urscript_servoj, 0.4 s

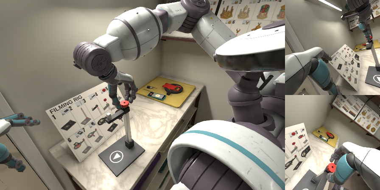R joints 156 -3 -100 100 120 -111 169, 499 176 1185, -1 -1 -100, 26 -97 0, 42, tips 21 27 153, 34 90 155, 9 89 154. L joints 30 54 47 113 102 -87 -17, 528 529 1160, 30 -39 -87, -76 45 -46, 119, tips 21 14 152, 30 -130 154, 6 -130 154. Torso joints 418. Base. Camera 51 406 1524, 68 -51 -53, -61 -79 -3
servoj([2.7281, -0.0560, -1.7369, 1.7411, 2.0973, -1.9421, 2.9541]) # right
rq_move(165) # right
set_thumb([0.021, 0.027, 0.153]) # right
set_index([0.034, 0.090, 0.155]) # right
set_middle([0.009, 0.089, 0.154]) # right
servoj([0.5270, 0.9458, 0.8182, 1.9659, 1.7881, -1.5234, -0.2950]) # left
rq_move(0) # left
set_thumb([0.021, 0.014, 0.152]) # left
set_index([0.030, -0.130, 0.154]) # left
set_middle([0.006, -0.130, 0.154]) # left
set_torso([0.418])
set_base([0.000, 0.000, 0.0000])

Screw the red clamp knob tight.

servoj([2.6976, 0.0620, -1.6411, 1.9708, 1.7233, -1.8095, 2.4046]) # right
rq_move(167) # right
set_thumb([0.022, 0.027, 0.153]) # right
set_index([0.034, 0.089, 0.155]) # right
set_middle([0.009, 0.088, 0.154]) # right
servoj([0.5285, 0.9475, 0.8149, 1.9651, 1.7875, -1.5217, -0.2944]) # left
set_thumb([0.021, 0.013, 0.152]) # left
set_base([0.000, 0.000, -0.0001])
